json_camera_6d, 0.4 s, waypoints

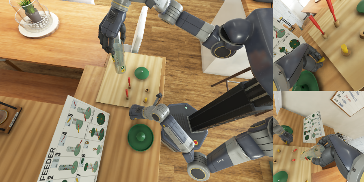R -81 -184 549, -2 42 91, -59 73 -35, 50, tips 16 13 124, 21 78 125, 4 78 125, -12 71 122, -28 72 109. L 3 136 819, -3 43 90, 93 35 -14, 9, tips 15 -33 124, 21 -57 126, 4 -56 125, -13 -52 122, -28 -52 110. Base. Camera 829, 3 -42 -91
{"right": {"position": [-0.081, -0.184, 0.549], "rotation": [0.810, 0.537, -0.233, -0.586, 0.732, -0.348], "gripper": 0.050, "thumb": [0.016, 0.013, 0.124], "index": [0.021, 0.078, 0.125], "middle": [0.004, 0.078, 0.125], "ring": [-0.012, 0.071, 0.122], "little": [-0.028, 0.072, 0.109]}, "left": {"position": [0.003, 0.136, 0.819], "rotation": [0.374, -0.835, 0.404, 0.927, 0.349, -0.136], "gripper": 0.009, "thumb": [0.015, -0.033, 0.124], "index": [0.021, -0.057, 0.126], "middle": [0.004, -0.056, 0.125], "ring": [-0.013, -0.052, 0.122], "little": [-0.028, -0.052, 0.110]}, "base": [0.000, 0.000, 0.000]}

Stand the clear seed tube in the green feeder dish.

{"right": {"position": [-0.081, -0.184, 0.549], "rotation": [0.810, 0.538, -0.233, -0.586, 0.732, -0.348], "gripper": 0.035, "thumb": [0.017, 0.035, 0.121], "index": [0.020, 0.064, 0.123], "middle": [0.004, 0.068, 0.123], "ring": [-0.012, 0.071, 0.122], "little": [-0.028, 0.072, 0.109]}, "left": {"position": [-0.024, 0.142, 0.811], "rotation": [0.602, -0.718, 0.349, 0.798, 0.555, -0.235], "gripper": 0.000, "thumb": [0.016, -0.042, 0.122], "index": [0.021, -0.052, 0.124], "middle": [0.004, -0.053, 0.124], "ring": [-0.012, -0.052, 0.122], "little": [-0.028, -0.052, 0.110]}, "base": [0.000, 0.000, 0.000]}
